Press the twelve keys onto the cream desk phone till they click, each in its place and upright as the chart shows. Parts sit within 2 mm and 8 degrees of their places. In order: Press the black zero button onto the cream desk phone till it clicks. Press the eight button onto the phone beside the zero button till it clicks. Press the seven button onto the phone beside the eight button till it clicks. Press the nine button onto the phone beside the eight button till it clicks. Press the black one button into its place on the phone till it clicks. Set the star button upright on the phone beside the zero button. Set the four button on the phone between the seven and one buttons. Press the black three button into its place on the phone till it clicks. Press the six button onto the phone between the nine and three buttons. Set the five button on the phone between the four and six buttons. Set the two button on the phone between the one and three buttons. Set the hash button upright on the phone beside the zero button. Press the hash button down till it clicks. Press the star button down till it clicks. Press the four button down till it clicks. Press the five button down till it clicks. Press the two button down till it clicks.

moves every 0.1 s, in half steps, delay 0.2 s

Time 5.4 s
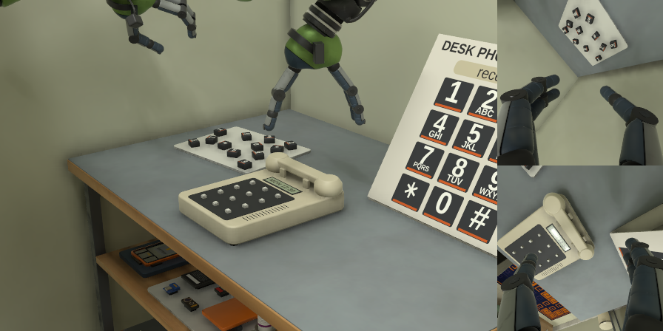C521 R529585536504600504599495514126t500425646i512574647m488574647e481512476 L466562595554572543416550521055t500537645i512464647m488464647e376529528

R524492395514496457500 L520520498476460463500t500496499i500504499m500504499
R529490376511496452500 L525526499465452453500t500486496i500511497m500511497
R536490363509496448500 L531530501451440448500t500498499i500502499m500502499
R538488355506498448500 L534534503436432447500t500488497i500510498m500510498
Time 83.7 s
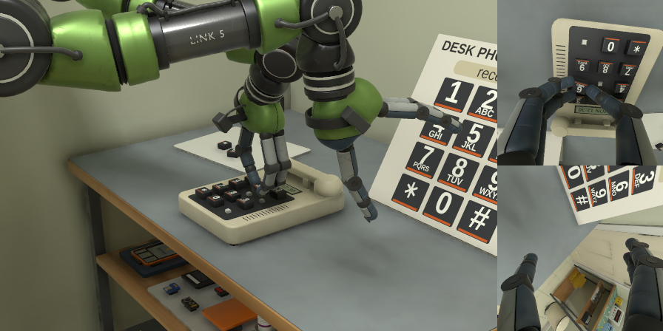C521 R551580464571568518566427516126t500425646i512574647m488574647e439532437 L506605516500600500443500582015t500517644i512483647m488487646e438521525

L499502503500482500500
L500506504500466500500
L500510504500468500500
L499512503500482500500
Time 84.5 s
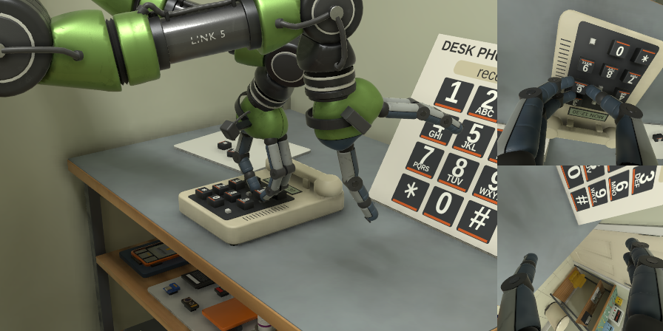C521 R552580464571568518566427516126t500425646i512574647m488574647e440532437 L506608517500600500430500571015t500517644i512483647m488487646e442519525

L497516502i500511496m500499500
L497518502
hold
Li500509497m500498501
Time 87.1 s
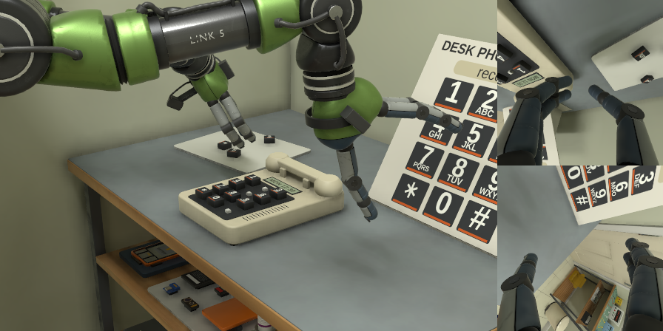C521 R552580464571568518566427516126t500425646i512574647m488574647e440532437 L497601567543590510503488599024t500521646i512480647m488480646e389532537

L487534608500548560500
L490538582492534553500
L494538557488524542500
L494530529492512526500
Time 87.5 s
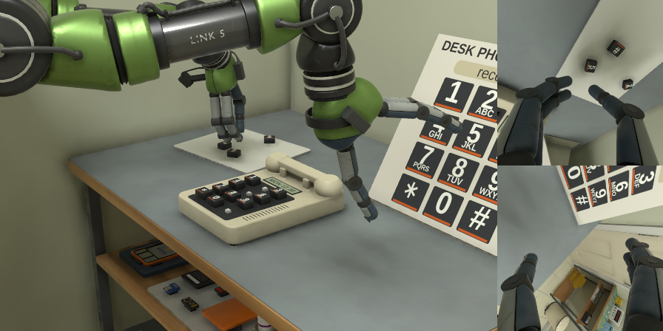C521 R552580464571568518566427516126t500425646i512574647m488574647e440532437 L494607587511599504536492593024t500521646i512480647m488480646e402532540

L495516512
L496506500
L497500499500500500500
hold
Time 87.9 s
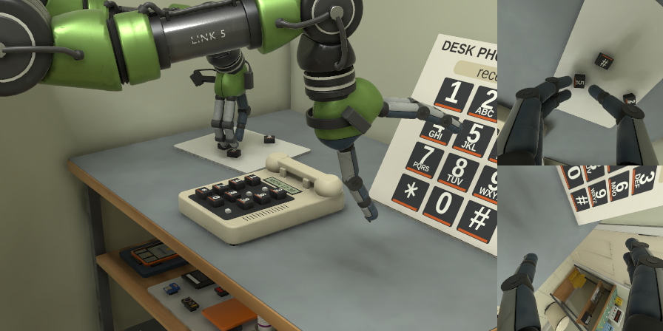C521 R552580465571568518566427516126t500425646i512574647m488574647e440532437 L493611591500600500542500591024t500521646i512480647m488480646e409531543

hold
hold
L499508498
L499518498
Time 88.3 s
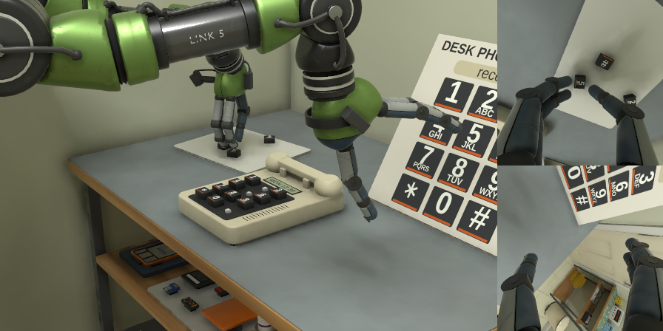C521 R552580464571568518566427516126t500425646i512574647m488574647e440532437 L493611591500600500542500591024t500521646i512480647m488480646e409531543

L496524498
L497522499
L497516499
L500510500t500495500i500504500m500504500
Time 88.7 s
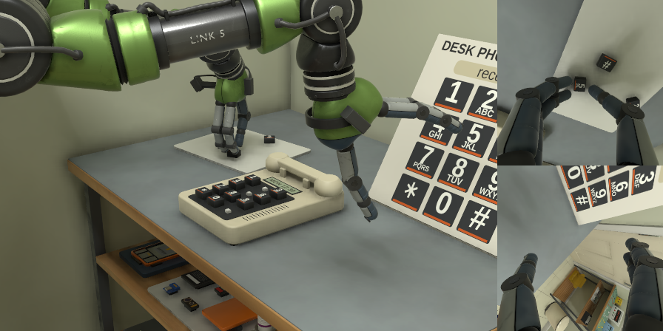C521 R551580464571568518566427516126t500425646i512574647m488574647e440532437 L493615591500600500542500591024t500521646i512480647m488480646e410530544

L500504500i500505500m500505500
Lt500495500i500505500
L497500499t500495500i500505500m500505500
Lt500498499i500501499m500501499
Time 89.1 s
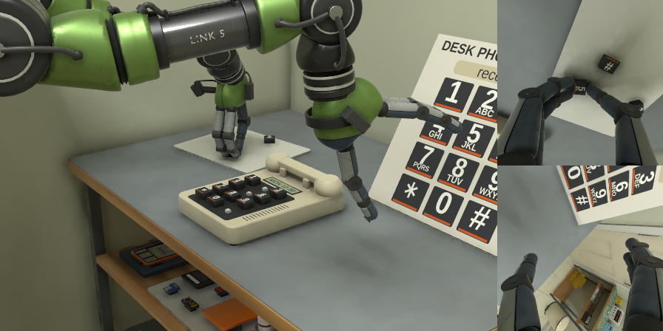C521 R552580465571568518566427516126t500425646i512574647m488574647e440532437 L493616591500600500542500591018t500518646i512483647m488483647e411530544

Lt500495498i500503499m500503499
Lt500492497i500505498m500505498
Lt500491497i500507498m500506498
Lt500491497m500507498
L497492499
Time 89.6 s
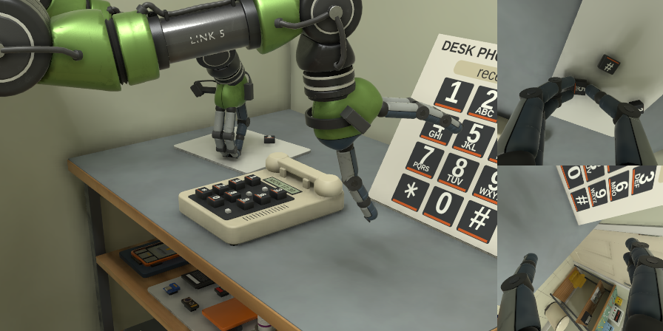C521 R552580464571568518566427516126t500425646i512574647m488574647e440532437 L493616591500600500542500591015t500516645i512484647m488484646e411530544

L498482497501500497500
L498464485506504487500
L499448466513508474500
L499444438520514458500
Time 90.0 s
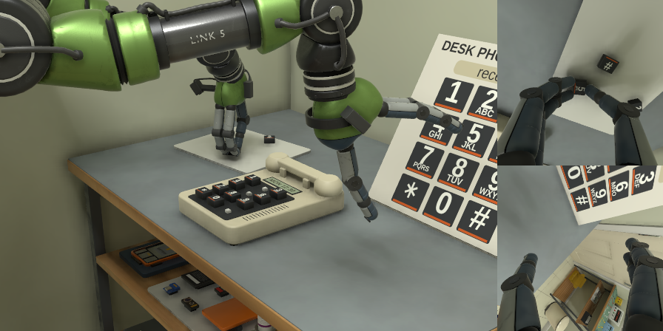C521 R552580465571568518566427516126t500425646i512574647m488574647e440532437 L493615590501600500542499591015t500516645i512484647m488484647e410530544

L500446409522518447500
L503456382520526447500
L508462363514532452500
L511472352504536467500
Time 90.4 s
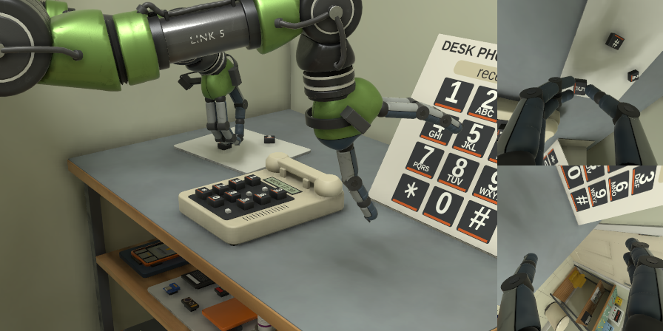C521 R551580464571568518566427516126t500425646i512574647m488574647e440532437 L494604576530595512548474584015t500515645i512484647m488484647e389532536

L515480348498538485500
L518488348493536509500
L519494354494536529500
L519502366495532547500
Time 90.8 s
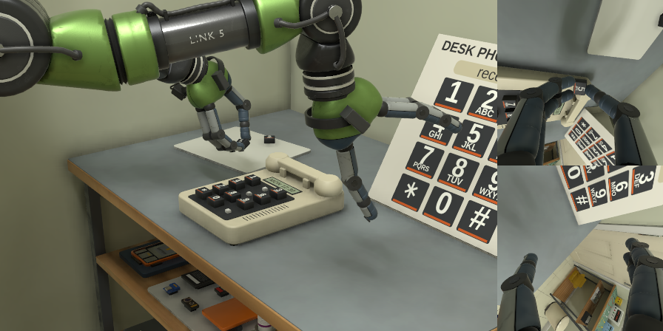C521 R551580465571568518566427516126t500425646i512574647m488574647e440532437 L498600550543590506561466572015t500515645i512484647m488484647e381531539

L516510381498528557500
L513518407501522557500
L508524435502516550500
L503520466500508532500
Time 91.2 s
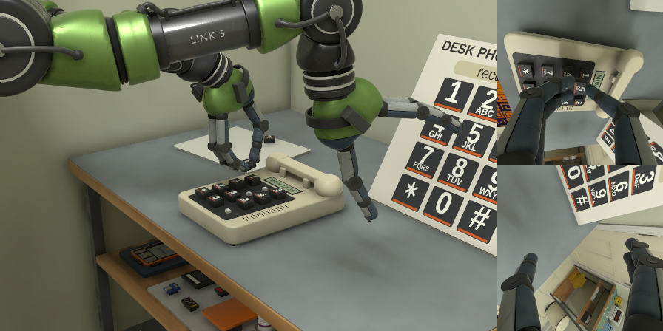C521 R552580464571568518566427516126t500425646i512574647m488574647e440532437 L501602529514599500579489560015t500515645i512484647m488484647e396532538

L501514486
hold
hold
hold
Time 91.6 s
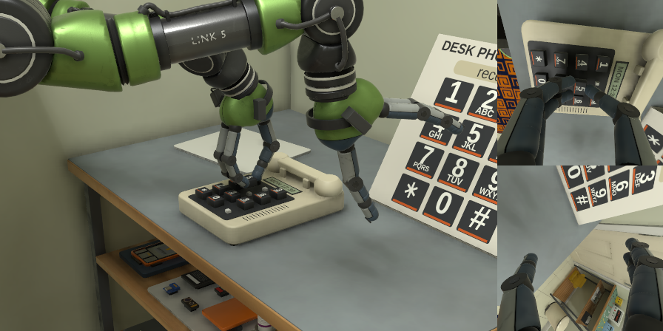C521 R552580464571568518566427516126t500425646i512574647m488574647e440532437 L501605524500600500582500557015t500515645i512484647m488484647e404531536

hold
hold
L500506500494498510500
L503514501491496519500
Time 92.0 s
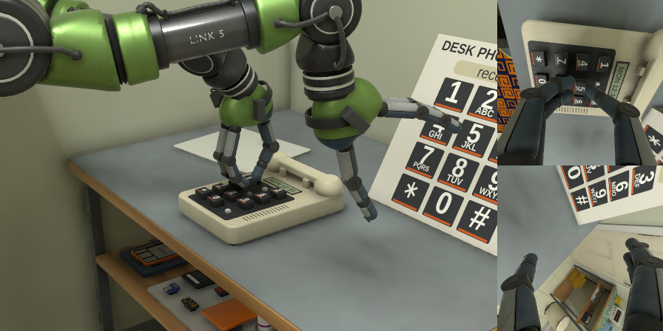C521 R552580464571568518566427516126t500425646i512574647m488574647e440532437 L501605524500600500582500557015t500515645i512484647m488484647e405531535

L503516501492496518500
L503512501
L498508501
L498504501
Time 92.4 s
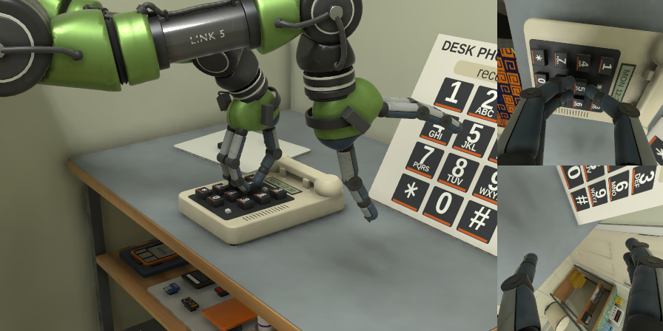C521 R552580464571568518566427516126t500425646i512574647m488574647e440532437 L502608524491599495580510559015t500515645i512484647m488484647e410531535

L496502500
hold
hold
hold
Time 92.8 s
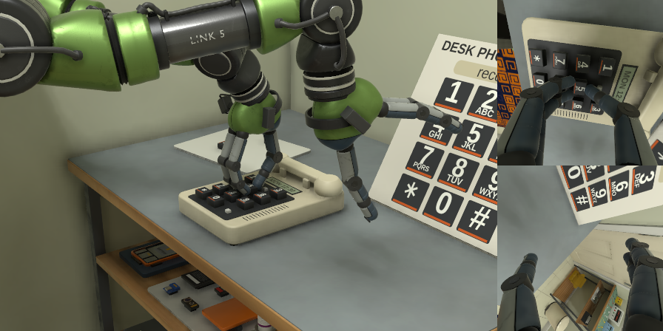C521 R551580464571568518566427516126t500425646i512574647m488574647e440532437 L501608524491599495580510559015t500515645i512484647m488484647e410531535

Lt500494498i500506498m500506498
Lt500498499i500502499m500502499
Lt500501500i500499500m500499500
Lt500502500i500498500m500498500
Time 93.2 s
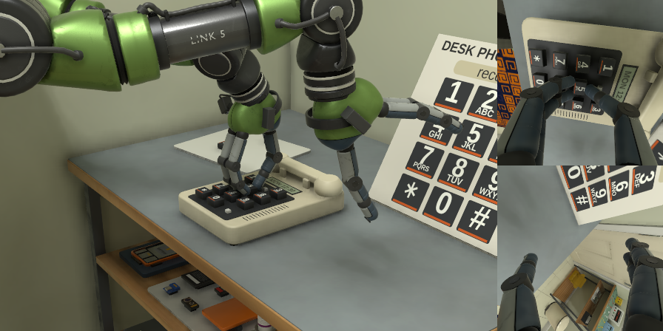C521 R552580464571568518566427516126t500425646i512574647m488574647e440532437 L501609524491599495580510559015t500516645i512484647m488484647e410531534

Lt500503500i500496500m500496500
hold
Li500496500
L497500499i500496501m500496501
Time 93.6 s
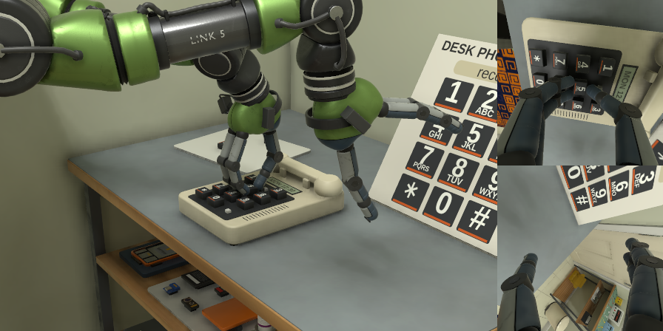C521 R552580464571568518566427516126t500425646i512574647m488574647e440532437 L501608524491599495580510559019t500519646i512483646m488482646e410531535

Li500496501m500496501
L497496499i500495501m500495501
L497494499
L497486499i500495501m500495501
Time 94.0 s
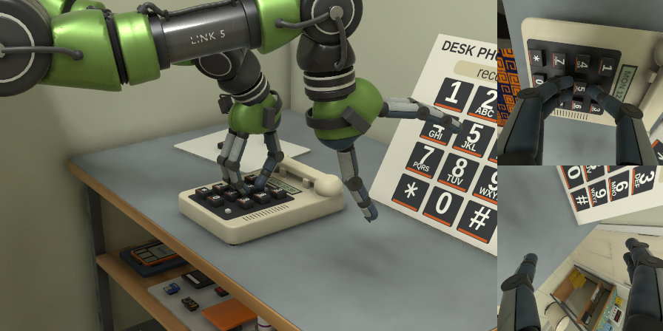C521 R552580464571568518566427516126t500425646i512574647m488574647e440532437 L502608524491599495580510559021t500520646i512482646m488481646e410531534

L497480502499500498500t500501500i500495501m500495501
L497472511497498488500t500502500i500498501m500498501
L499466526497494476500i500501500m500502500
L502466550498486462500i500503500
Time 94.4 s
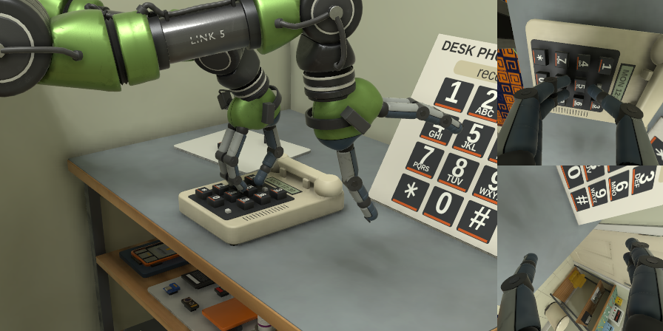C521 R552580464571568518566427516126t500425646i512574647m488574647e440532437 L501605525493600495580509559027t500520646i512477647m488476647e408531535

L501470573499478452500i500503499
L504476597503468445500
L505482615503462442500
L509490629506456448500
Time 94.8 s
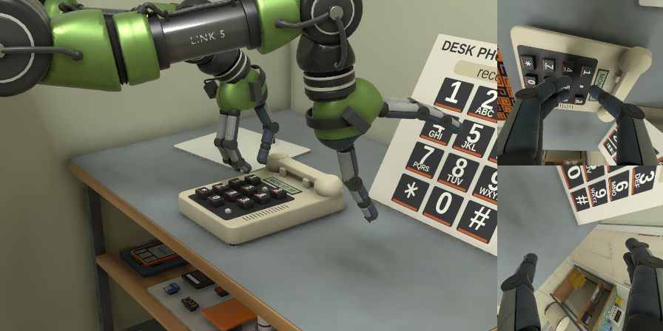C521 R552580464571568518566427516126t500425646i512574647m488574647e440532437 L502601534515599495574492566026t500521646i512479647m488479647e398532537

L513496641507454457500
L517502648507454468500
L518506654505454481500
L519512656499454498500
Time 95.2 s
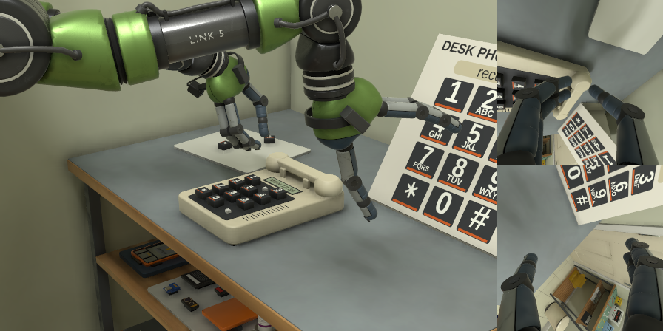C521 R551580464571568518566427516126t500425646i512574647m488574647e440532437 L505599561546589508545469584025t500522646i512480646m488479647e389532537

L520514653493454511500
L521518646486454524500
L519522635482458532500
L519526619478464538500
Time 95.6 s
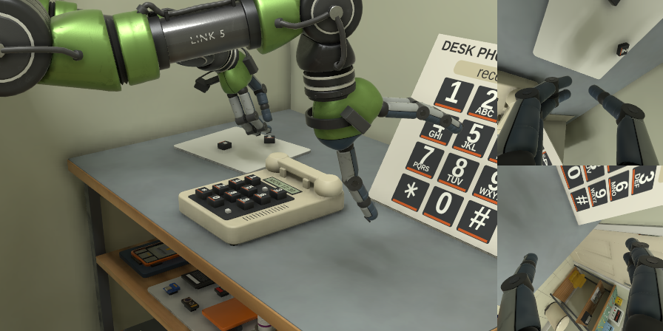C521 R552580464571568518566427516126t500425646i512574647m488574647e440532437 L508602588539591516521474594025t500522646i512480646m488479647e403532540

L515530600476470542500
L513532574478478538500
L508532549483486531500
L501524525490492518500
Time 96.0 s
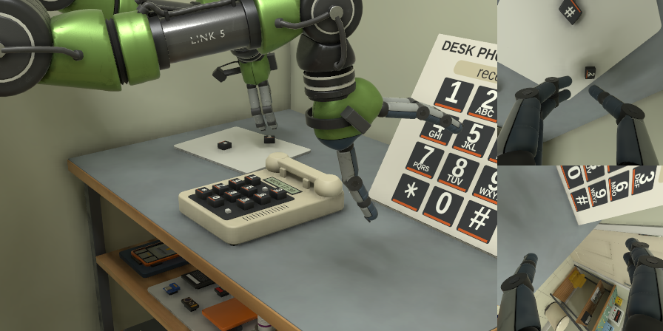C521 R552580465571568518566427516126t500425646i512574647m488574647e440532437 L511607606517598509508489599025t500522646i512480646m488479647e421528549

L499514510
hold
L497500499
hold
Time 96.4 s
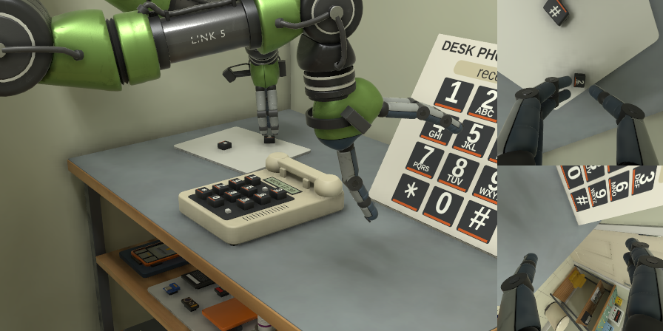C521 R551580465571568518566427516126t500425646i512574647m488574647e439532437 L511611611506600503503496600025t500522646i512480646m488479647e435521557

hold
hold
L499508498
L496516498
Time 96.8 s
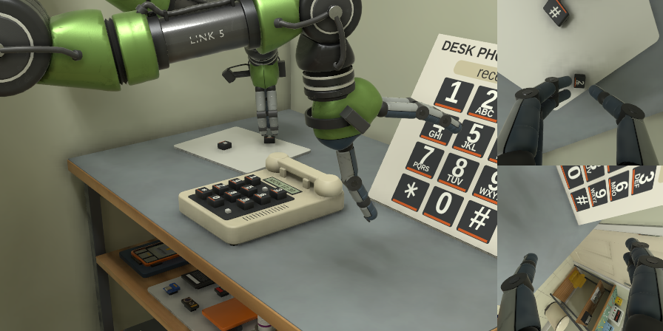C521 R552580465571568518566427516126t500425646i512574647m488574647e439532437 L511612611506600503504496600025t500522646i512480646m488479647e436521557

L496522498
L497520499
L499516498
L497510499t500496500i500504500m500505500
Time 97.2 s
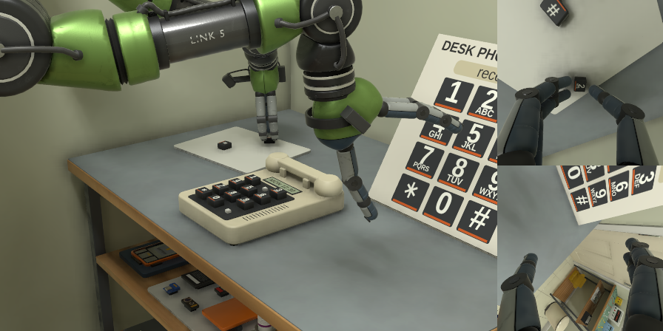C521 R551580464571568518566427516126t500425646i512574647m488574647e439532437 L511615611507600504504496600025t500522646i512480646m488479647e438519558

L500504500500500500500t500495500m500506500
Lt500495500i500504500
Lt500495500i500504500m500506500
Lt500499500i500505500m500501499
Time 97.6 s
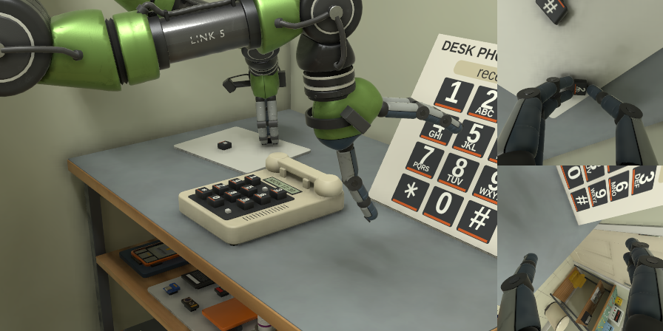C521 R552580464571568518566427516126t500425646i512574647m488574647e439532437 L511617611506600503504496600018t500518646i512483646m488483647e439518559

Lt500498499i500501500m500503499
Lt500495498i500503499m500505498
Lt500491497i500505498m500507498
Lt500490496i500506497m500508497
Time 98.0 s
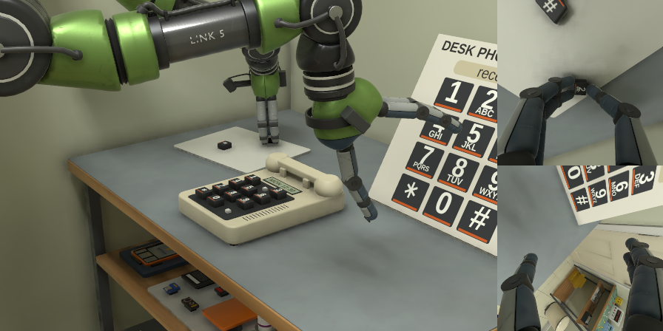C521 R551580464571568518566427516126t500425646i512574647m488574647e439532437 L511617611506600503504496600016t500517646i512483647m488484647e439518559

L497492499i500507498
L496482498
L496468489506502490500t500492497i500507498m500508497
L494458474514506480500
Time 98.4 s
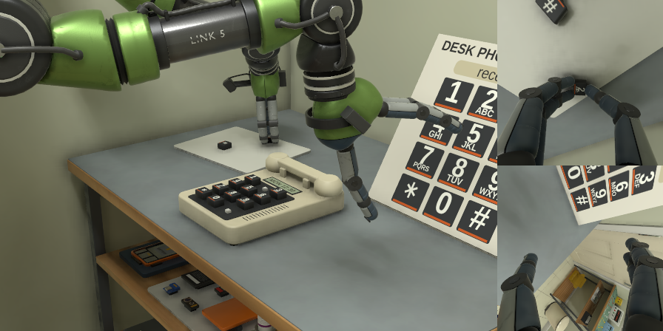C521 R552580465571568518566427516126t500425646i512574647m488574647e439532437 L511616611506600503504496600015t500515645i512483647m488484647e438519558

L489456449520514467500
L487454426527522459500
L487460403528530453500
L487464387528536453500
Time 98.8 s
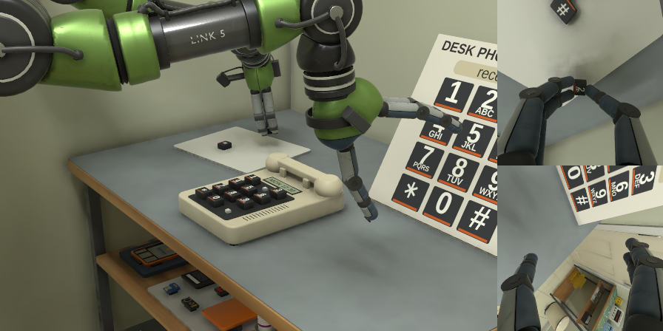C521 R552580465571568518566427516126t500425646i512574647m488574647e439532437 L510608603523596513509484598014t500515645i512483647m488484647e420528548

L487470371525542460500
L488474361522546466500
L488480354516546479500
L489484351508546493500
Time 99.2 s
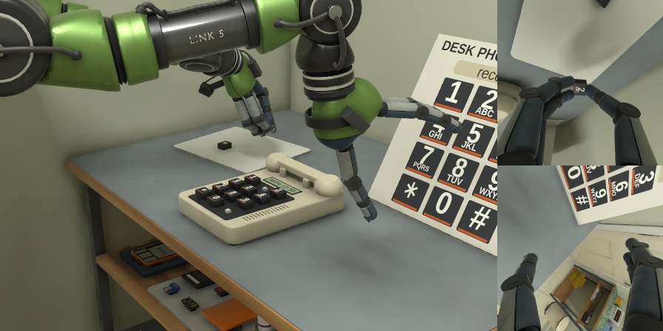C521 R551580464571568518566427516126t500425646i512574647m488574647e440532437 L509602582549585520525464590014t500515645i512483647m488484647e398532538

L492488352503548510500
L494492355501548525500
L494498364500546539500
L497502372499544549500
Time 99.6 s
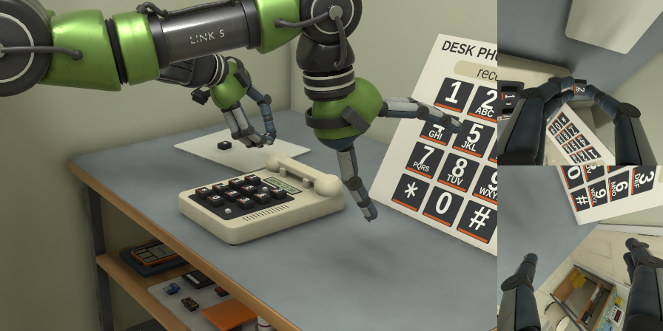C521 R551580464571568518566427516126t500425646i512574647m488574647e440532437 L508600559553584510547461579014t500515645i512483647m488484647e390532538

L499506387500540556500
L499512403499534558500
L499518427500524551500
L500520449501516541500
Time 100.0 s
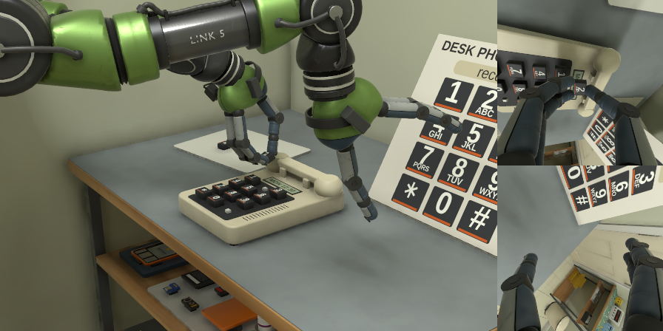C521 R552580464571568518566427516126t500425646i512574647m488574647e440532437 L508601535523597500576482563014t500515645i512483647m488484647e398532537

L500518472501508525500
L497510488
L496504498
L496502500498500501500
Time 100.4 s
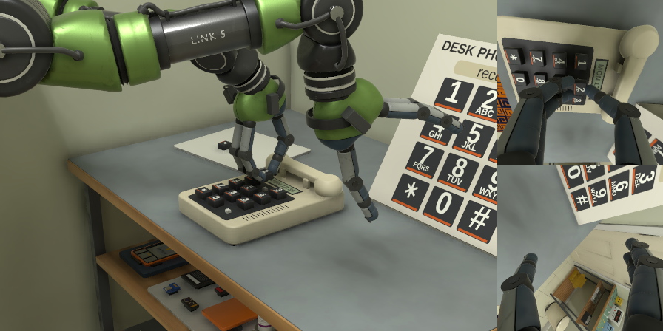C521 R552580464571568518566427516126t500425646i512574647m488574647e440532437 L508605529504600500582497557014t500515645i512483647m488484647e408531535

L498500501
Lt500493498i500508497
hold
L500500500499502503500
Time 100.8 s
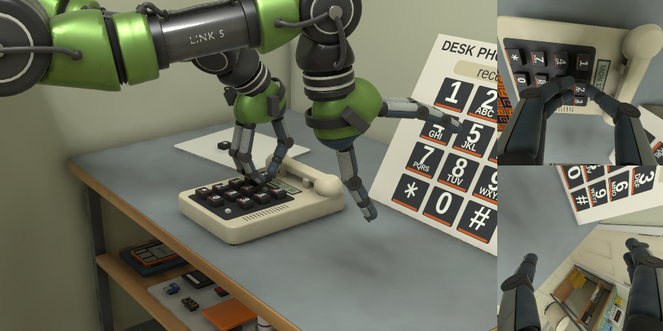C521 R551580464571568518566427516126t500425646i512574647m488574647e440532437 L507605529503600499582498557014t500515645i512484647m488484647e408531535

L501502502490504515500
L504506502483506526500
L505508504484506524500
L502510503
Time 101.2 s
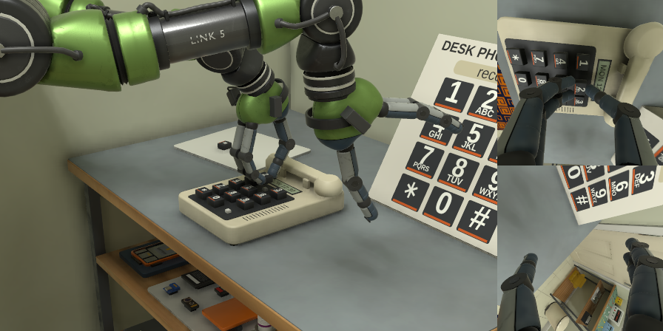C521 R551580464571568518566427516126t500425646i512574647m488574647e440532437 L508606529496600494583507555015t500516645i512484646m488485647e412530535

L498510501
L497508499
L497506499
L497504499
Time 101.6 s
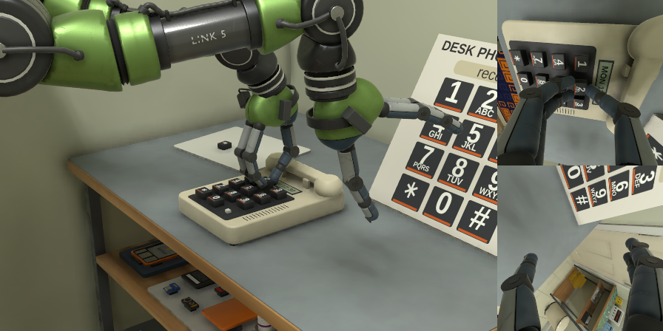C521 R552580464571568518566427516126t500425646i512574647m488574647e440532437 L508608529490599490583514553015t500516645i512484646m488485647e415530535

hold
L498502501
hold
hold
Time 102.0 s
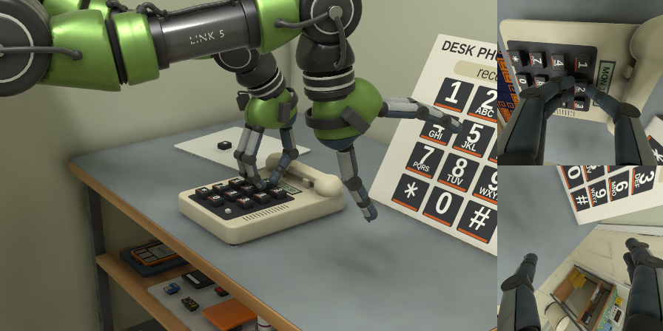C521 R552580464571568518566427516126t500425646i512574647m488574647e440532437 L508609529490599490583514554015t500516645i512484646m488485647e416530535

hold
hold
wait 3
Lt500496499i500504499m500504499
Lt500501500i500501500m500501500
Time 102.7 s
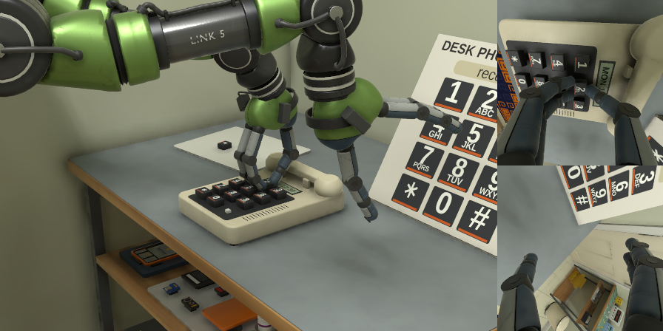C521 R552580464571568518566427516126t500425646i512574647m488574647e440532437 L508609529490599490583514554015t500516645i512484646m488485647e416530535

Lt500502500i500498500m500498500
Lt500503500i500497500m500497500
Li500496500m500496500
Lt500502500
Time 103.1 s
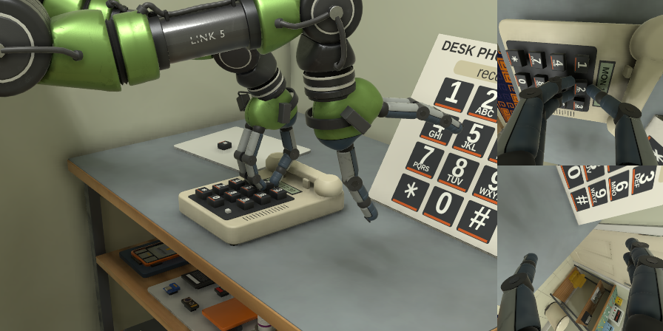C521 R552580464571568518566427516126t500425646i512574647m488574647e440532437 L508609529490599490583514554018t500519646i512483646m488484646e416530535

hold
L496500500i500496501m500496501
L496498500
L496496500i500496501m500496501
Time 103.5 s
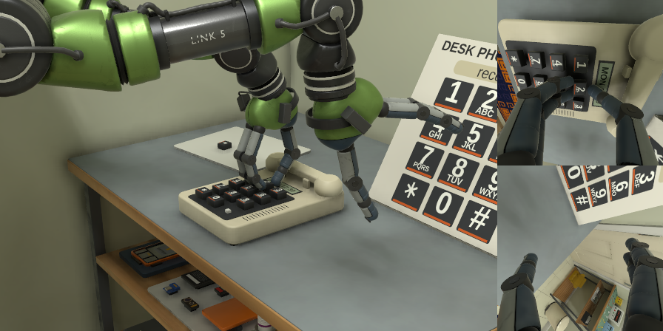C521 R552580464571568518566427516126t500425646i512574647m488574647e440532437 L508609529490599490583514554021t500520646i512482646m488483646e416530535

L496490500i500495501m500495501
L496484500
L494474506500496493500i500495501m500495501
L492466518501488481500t500501500i500499500m500498500
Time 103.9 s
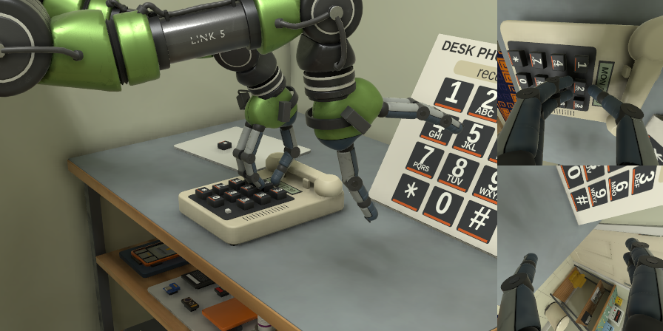C521 R552580464571568518566427516126t500425646i512574647m488574647e440532437 L508608529490599490583514554023t500520646i512480646m488481646e415530535

L484462540501472469500i500502500m500500499
L476464565501456458500m500501500
L468472588499436452500m500501500
L463480610498418450500m500501500
